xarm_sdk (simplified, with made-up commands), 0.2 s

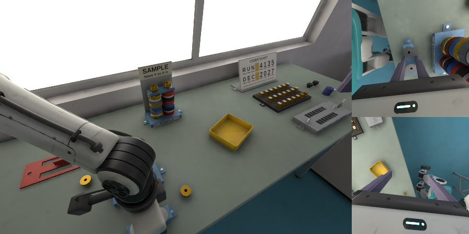R 328 -367 1172, 0 0 -100, -100 3 0, 128. L 272 50 883, 0 0 -100, 92 39 0, 32. Base. Head -4 41. Camera 154 -6 1328, 75 -6 -66, -8 -100 0
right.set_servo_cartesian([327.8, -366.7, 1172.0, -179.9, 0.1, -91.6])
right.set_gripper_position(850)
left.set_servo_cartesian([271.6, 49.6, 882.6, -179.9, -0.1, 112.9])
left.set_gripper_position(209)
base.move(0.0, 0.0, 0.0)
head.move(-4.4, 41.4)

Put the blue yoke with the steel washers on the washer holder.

right.set_servo_cartesian([327.6, -366.8, 1172.0, -180.0, 0.1, -91.6])
left.set_servo_cartesian([271.5, 49.8, 875.0, -180.0, -0.1, 112.9])
left.set_gripper_position(144)
base.move(0.1, 0.1, 0.0)
